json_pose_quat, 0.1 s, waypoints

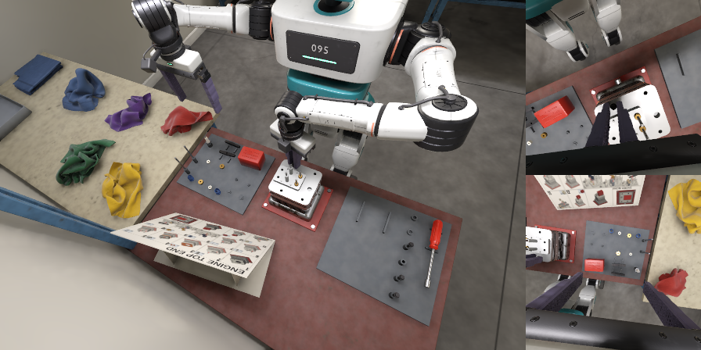R 383 -285 359, 0 0 -100, 0 -100 0, 128. L 365 15 170, 0 1 -100, 26 97 1, 15. Base. Camera 724 209 866, -35 -34 -88, -47 87 -15
{"right": {"position": [0.383, -0.285, 0.359], "rotation": [0.001, -1.000, 0.000, 0.000], "gripper": 0.128}, "left": {"position": [0.365, 0.015, 0.170], "rotation": [0.001, 0.130, 0.992, 0.003], "gripper": 0.015}, "base": [0.000, 0.000, 0.000]}

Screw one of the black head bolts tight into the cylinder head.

{"left": {"position": [0.365, 0.015, 0.166], "rotation": [0.000, -0.120, 0.993, -0.002]}, "base": [0.000, 0.000, -0.001]}
